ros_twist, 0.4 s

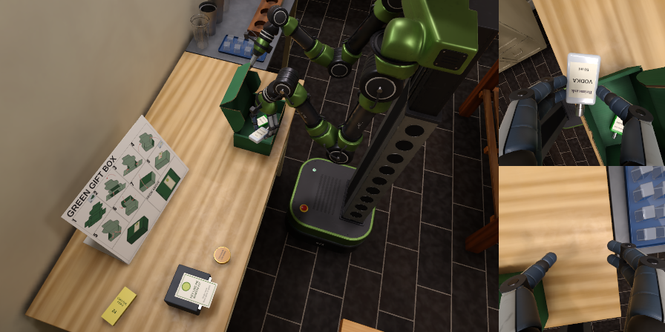R 569 -114 992, 35 -7 -93, -3 -100 6, 75, tips 0 -47 145, 12 45 147, -12 46 147. L 408 259 1021, -4 36 -93, 88 -43 -21, 41, tips 0 29 145, 12 -29 147, -12 -29 147. Base. Camera 228 1054 2089, 14 -50 -85, -95 -31 3

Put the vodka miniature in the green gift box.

right_twist: {linear: {x: 0.000, y: 0.000, z: 0.000}, angular: {x: 0.00, y: 0.00, z: 0.00}}
right_gripper: {position: 0.075}
right_thumb: {thumb_x: 0.000, thumb_y: 0.000, thumb_z: 0.000}
right_index: {index_x: 0.000, index_y: 0.000, index_z: 0.000}
right_middle: {middle_x: 0.000, middle_y: 0.000, middle_z: 0.000}
left_twist: {linear: {x: 0.048, y: -0.104, z: -0.045}, angular: {x: -0.21, y: -0.07, z: -0.66}}
left_gripper: {position: 0.026}
left_thumb: {thumb_x: 0.000, thumb_y: 0.000, thumb_z: 0.000}
left_index: {index_x: 0.000, index_y: 0.000, index_z: 0.000}
left_middle: {middle_x: 0.000, middle_y: 0.000, middle_z: 0.000}
cmd_vel: {linear: {x: 0.000, y: 0.000}, angular: {z: 0.000}}
